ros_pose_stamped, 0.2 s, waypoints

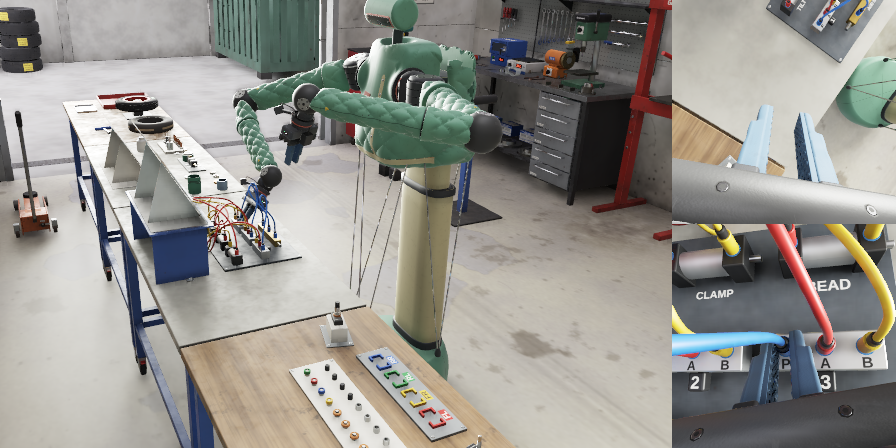R 660 -90 875, 63 11 -77, 17 -99 0, 11. L 657 418 1268, 12 -31 -94, -93 -37 1, 21. Base. Camera 1396 2230 1866, -41 -83 -38, -90 43 2
right_pose: {position: {x: 0.6598, y: -0.0896, z: 0.8751}, orientation: {x: -0.937, y: -0.079, z: -0.339, w: 0.030}}
right_gripper: {position: 0.0113}
left_pose: {position: {x: 0.6566, y: 0.4177, z: 1.2678}, orientation: {x: 0.815, y: -0.555, z: 0.136, w: 0.097}}
left_gripper: {position: 0.0210}
base: {forward: 0.0000, left: 0.0000, turn_left: 0.000}

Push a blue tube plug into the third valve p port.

right_pose: {position: {x: 0.6613, y: -0.0899, z: 0.8748}, orientation: {x: -0.939, y: -0.080, z: -0.334, w: 0.028}}
right_gripper: {position: 0.0000}
left_pose: {position: {x: 0.6587, y: 0.4175, z: 1.2681}, orientation: {x: 0.815, y: -0.555, z: 0.137, w: 0.096}}
left_gripper: {position: 0.0215}
base: {forward: 0.0001, left: 0.0000, turn_left: 0.000}
